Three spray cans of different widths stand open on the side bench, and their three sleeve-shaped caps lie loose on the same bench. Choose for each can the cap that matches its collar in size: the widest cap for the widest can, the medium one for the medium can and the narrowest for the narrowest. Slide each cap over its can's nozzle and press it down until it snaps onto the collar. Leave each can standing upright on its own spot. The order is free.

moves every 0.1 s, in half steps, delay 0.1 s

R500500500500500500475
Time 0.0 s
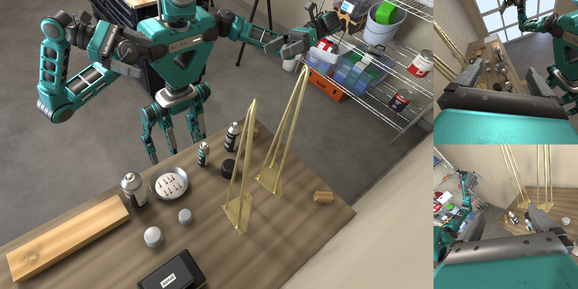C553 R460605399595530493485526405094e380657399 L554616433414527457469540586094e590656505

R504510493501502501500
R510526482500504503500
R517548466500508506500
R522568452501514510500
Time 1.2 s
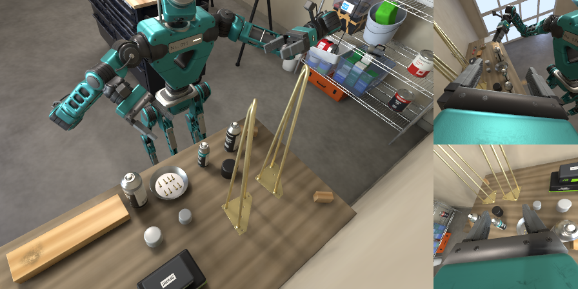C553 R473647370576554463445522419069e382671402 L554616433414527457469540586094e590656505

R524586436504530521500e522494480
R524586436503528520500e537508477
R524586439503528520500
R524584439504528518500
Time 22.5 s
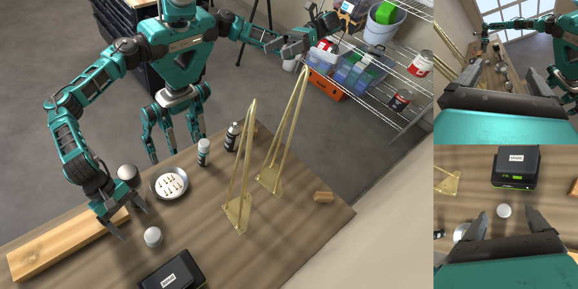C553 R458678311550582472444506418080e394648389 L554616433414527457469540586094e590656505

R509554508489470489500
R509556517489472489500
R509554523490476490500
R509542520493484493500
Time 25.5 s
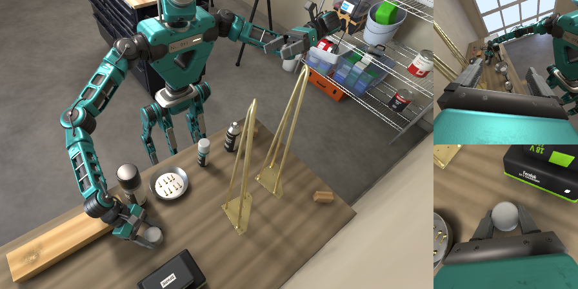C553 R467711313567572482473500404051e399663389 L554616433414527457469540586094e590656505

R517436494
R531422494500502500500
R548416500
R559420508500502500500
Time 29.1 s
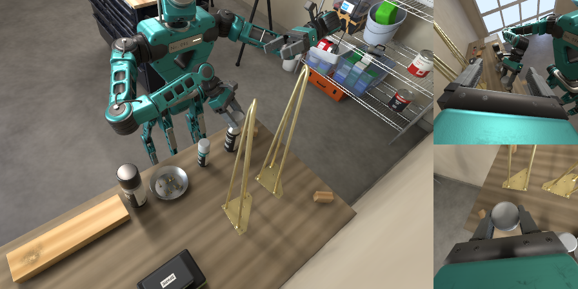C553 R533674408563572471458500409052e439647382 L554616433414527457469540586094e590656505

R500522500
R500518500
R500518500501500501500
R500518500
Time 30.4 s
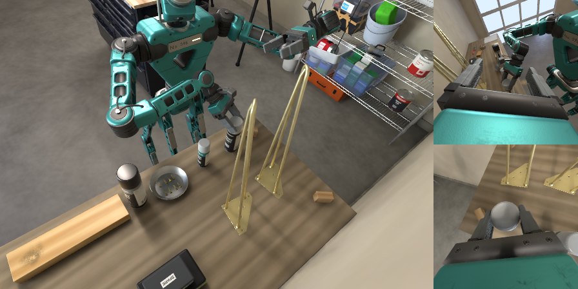C553 R533680408563572470457500410054e439651382 L553616434414527457470540586094e590656505

R499500499501500501500
R499488499
R500484500
R501486501e501484499
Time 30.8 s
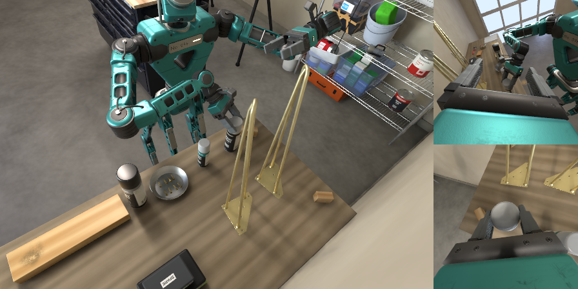C553 R533680408563572471457500410054e439651382 L554616433414527457469540586094e590656505

R500492500
hold
hold
hold
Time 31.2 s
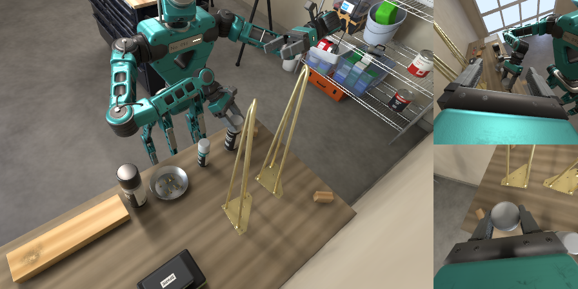C553 R533678408563572471457500410054e439649382 L554616433414527457469540586094e590656505

R500508500
R500514500
R499510501
R499504501499500499525
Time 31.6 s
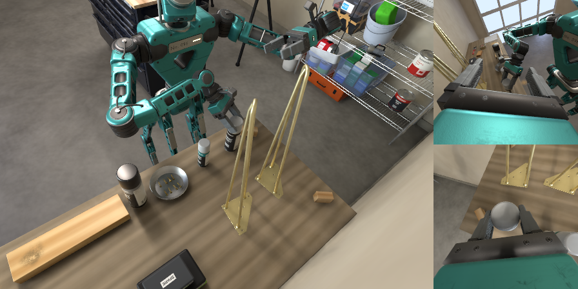C553 R533680408563572471457500410054e439650382 L554616433414527457469540586094e590656505

hold
hold
hold
hold
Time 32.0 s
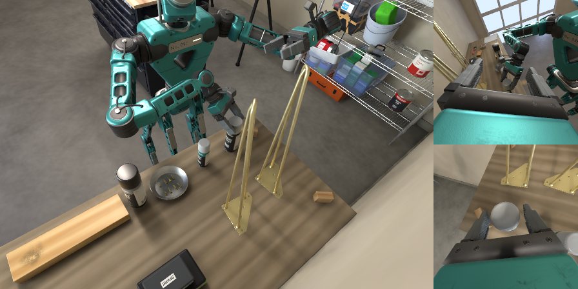C553 R533680408563572470457500410077e439651382 L554616433414527457469540586094e590656505

hold
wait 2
R496484501
R490466504
R475450511
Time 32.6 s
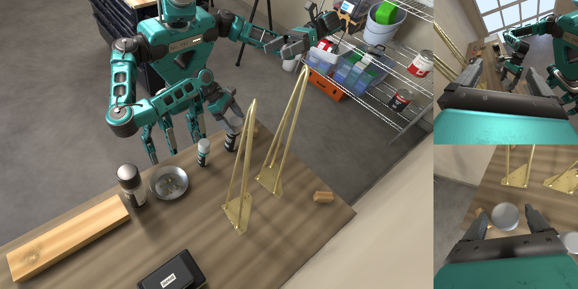C553 R532677408563572470457500410079e439650382 L554616433414527457469540586094e590656505

R459438519
R446434526
R439438527
R444442526
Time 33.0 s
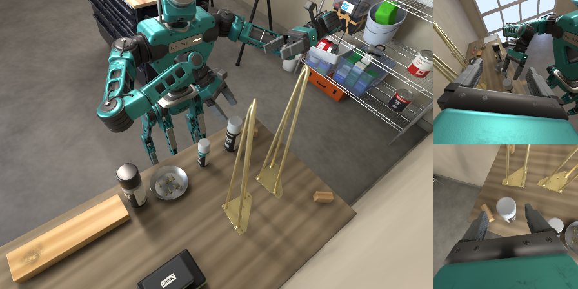C553 R522664413563571470457500410079e436643381 L554616433414527457469540586094e590656505

R453446522e482458502
R468458516
R480474509
R490490504
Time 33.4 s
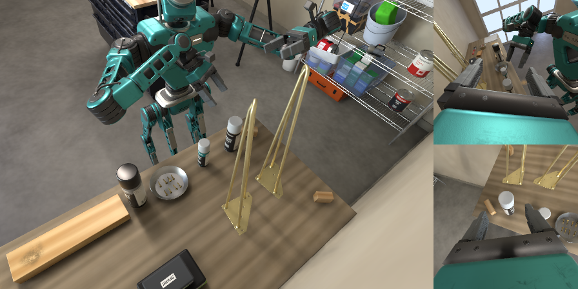C553 R513653417563571470457500410079e431635381 L554616433414527457469540586094e590656505

hold
hold
hold
hold
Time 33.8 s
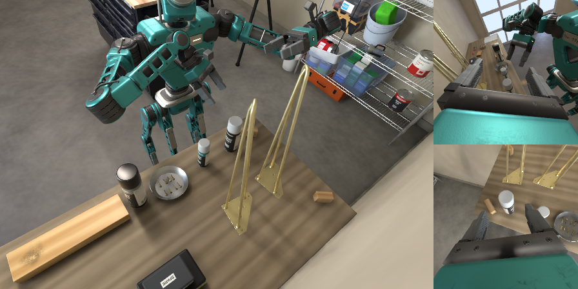C553 R512652418563572470457500410079e431634381 L554616433414527457469540586094e590656505

hold
hold
hold
hold
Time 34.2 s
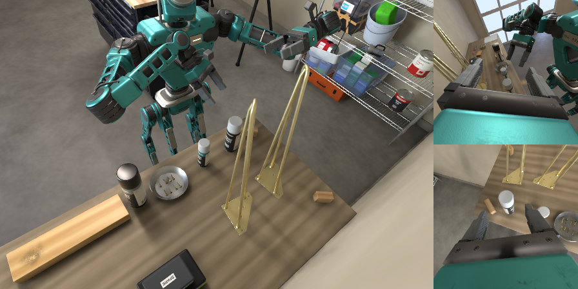C553 R512653418563572470457500410079e431634381 L554616433414527457469540586094e590656505

hold
hold
hold
hold
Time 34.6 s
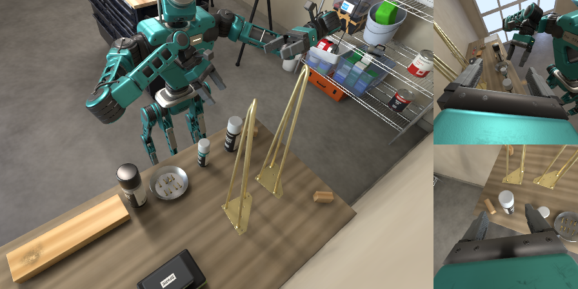C553 R512653418563572470457500410079e431634381 L554616433414527457469540586094e590656505

done
